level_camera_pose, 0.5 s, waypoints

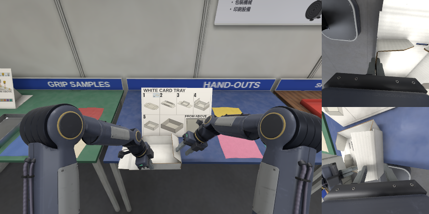R 109 634 465, -53 85 3, 85 53 2, 50. L -47 678 410, 35 94 0, -1 0 100, 2. Base. Camera 1511, 0 61 80, 100 0 0
R527658366447585503585553502050 L488669352535594500499500600002 B500500500

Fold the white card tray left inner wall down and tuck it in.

R526659366449586502586551501050 L489670352534594500500500600000
